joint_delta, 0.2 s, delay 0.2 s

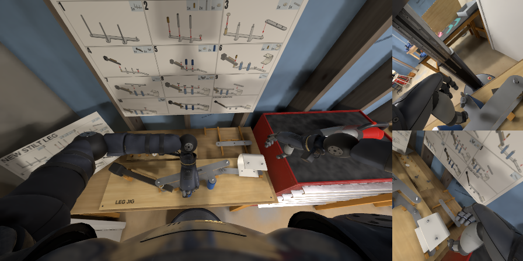R joints 17 100 -51 123 79 -17 7, 385 -362 251, -1 9 -100, 90 43 3, 48, tips 15 15 124, 21 78 126, 4 78 125, -12 79 122, -28 81 110. L joints 60 20 -96 103 95 -85 -99, 271 33 160, 0 -1 -100, 100 -2 0, 37, tips 14 -10 124, 15 -82 125, 6 -43 74, -10 -41 64, -22 -40 59. Torso joints 906. Base. Camera 124 -4 776, 59 -3 -80, -4 -100 0

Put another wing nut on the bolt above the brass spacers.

R500500500500499499501499i500500500m500499500l500500500 L514543551512531524581498t501498500i500500500m500500500r500501502l501501501 B500500500
